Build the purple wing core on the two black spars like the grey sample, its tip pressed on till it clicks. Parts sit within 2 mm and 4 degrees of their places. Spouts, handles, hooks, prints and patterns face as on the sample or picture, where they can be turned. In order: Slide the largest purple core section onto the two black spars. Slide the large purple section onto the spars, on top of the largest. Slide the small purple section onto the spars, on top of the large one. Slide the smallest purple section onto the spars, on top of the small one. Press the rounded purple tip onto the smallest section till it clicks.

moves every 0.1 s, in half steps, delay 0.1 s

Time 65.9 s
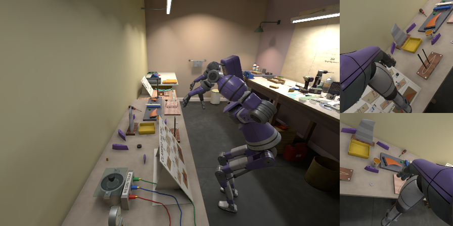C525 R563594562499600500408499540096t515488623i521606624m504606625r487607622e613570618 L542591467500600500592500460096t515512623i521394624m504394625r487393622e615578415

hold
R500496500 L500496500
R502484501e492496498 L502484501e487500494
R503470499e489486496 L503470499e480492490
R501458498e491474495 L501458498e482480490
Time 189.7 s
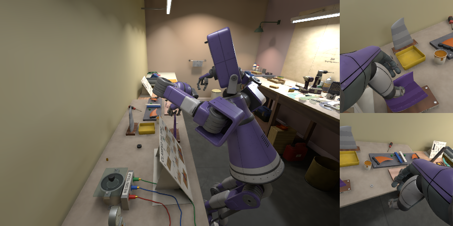C525 R571589560487598485426500567029t515525625i524569626m507569625r490541566e662573535 L513626511496596528600504502032t515477624i524430625m506430625r490459565e495556445

L500490500
L501472498
L502456492
L507440477
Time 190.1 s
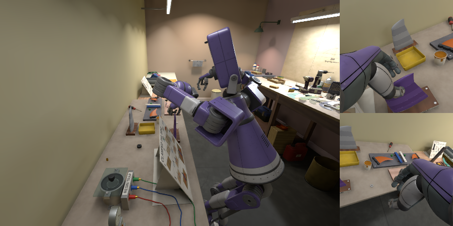C525 R571589560487598485426500567029t515525625i524569626m507569625r490541566e662573535 L513623511496596528600504502032t515477624i523430625m506430625r490460566e495555444

L512434462e496456465
L518440443e496454459
L518454436
L515464444
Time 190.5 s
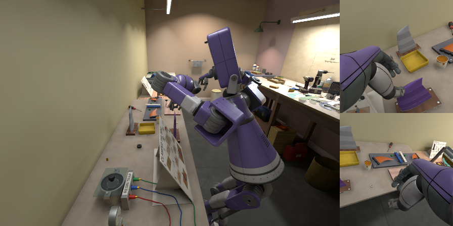C525 R571589560487598485426500567029t515525625i524569626m507569625r490541566e662573535 L516611503496596528600504502032t515477624i523430625m506430625r490460566e494547438

L510478461
L506490481
hold
hold
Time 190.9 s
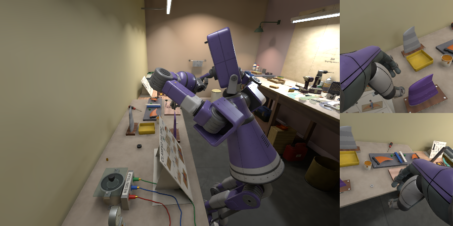C525 R571589560487598485426500567029t515525625i524569626m507569625r490541566e662574535 L518605494496596528600504502032t515477624i523430625m506430625r490460566e493543432

hold
hold
hold
hold
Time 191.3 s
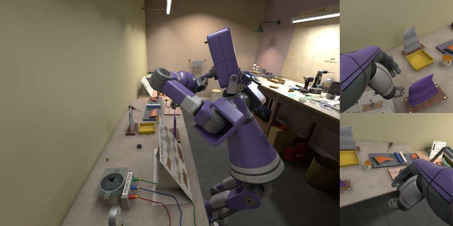C525 R571589560487598485426500567029t515525625i524569626m507569625r490541566e662573535 L518605494496596528600504502032t515477624i523430625m506430625r490460566e493543432

hold
hold
hold
hold
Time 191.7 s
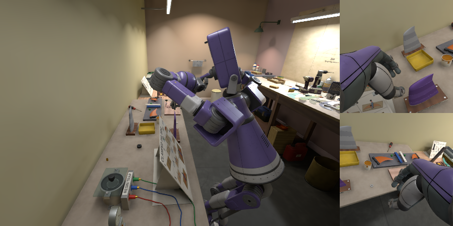C525 R571589560487598485426500567029t515525625i524569626m507569625r490541566e662573535 L518605494496596528600504502032t515477624i523430625m506430625r490460566e493543432

done
